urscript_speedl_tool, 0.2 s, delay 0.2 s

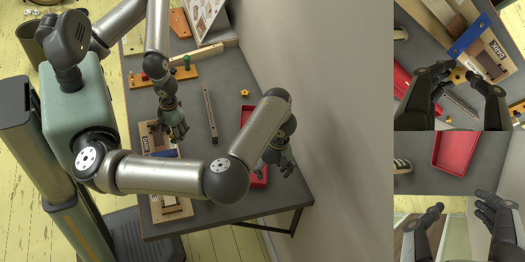R 192 972 649, -1 100 1, 95 1 30, 60, tips 0 -39 145, 23 38 147, 0 38 147, -23 38 147. L -130 991 835, 0 100 1, -80 0 60, 29, tips 0 21 145, 23 -14 145, 0 -26 147, -23 -14 145. Base. Camera 1132, -4 76 65, 100 5 0

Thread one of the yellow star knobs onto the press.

speedl(in_tool([0.003, 0.002, 0.000, 0.00, 0.00, 0.00]), a=5) # right
rq_move(133) # right
set_thumb([0.000, 0.000, 0.000]) # right
set_index([0.000, 0.000, 0.000]) # right
set_middle([0.000, 0.000, 0.000]) # right
set_ring([0.000, 0.000, 0.000]) # right
speedl(in_tool([0.017, -0.004, 0.041, -0.01, 0.01, -0.02]), a=5) # left
rq_move(227) # left
set_thumb([0.000, 0.005, 0.005]) # left
set_index([0.000, 0.000, 0.000]) # left
set_middle([0.000, 0.000, 0.000]) # left
set_ring([0.000, 0.000, 0.000]) # left
set_base([0.000, 0.000, 0.00])
